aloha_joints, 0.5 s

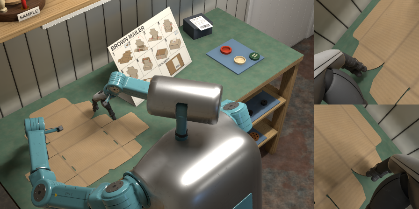R joints 72 11 -51 64 35 -76 29, 667 -97 822, -12 -2 -99, 98 16 -13, 96, tips 15 -11 123, 21 103 125, 4 104 125. L joints 69 24 -45 67 43 -74 16, 672 210 823, -12 2 -99, -97 19 13, 96, tips 15 11 123, 21 -104 125, 4 -104 125. Torso joints 227. Base. Camera -521 640 2197, 54 -47 -69, -66 -75 -1
[1.200, 0.421, -0.787, 1.176, 0.742, -1.285, 0.281, 1.00, 0.015, 0.011, 0.123, 0.021, -0.104, 0.125, 0.004, -0.104, 0.125, 1.250, 0.198, -0.898, 1.119, 0.607, -1.320, 0.507, 1.00, 0.015, -0.011, 0.123, 0.021, 0.103, 0.125, 0.004, 0.104, 0.125, 0.227, 0.000, 0.000, 0.000]

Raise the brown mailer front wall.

[1.184, 0.423, -0.791, 1.198, 0.724, -1.281, 0.302, 1.00, 0.015, 0.011, 0.123, 0.021, -0.104, 0.124, 0.004, -0.104, 0.125, 1.235, 0.210, -0.897, 1.141, 0.601, -1.319, 0.513, 1.00, 0.015, -0.011, 0.124, 0.021, 0.104, 0.125, 0.004, 0.104, 0.125, 0.227, 0.000, 0.000, 0.000]
